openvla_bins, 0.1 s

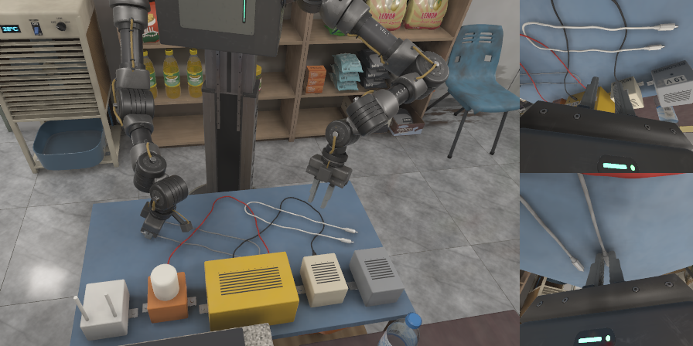R -320 174 1132, -42 60 68, -22 66 -72, 10. L 164 78 1094, -26 88 40, 84 40 -36, 28. Base. Camera 937, 6 -72 -69

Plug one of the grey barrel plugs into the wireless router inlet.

128 123 122 128 125 125 1 128 128 128 128 128 128 66 128 128 128
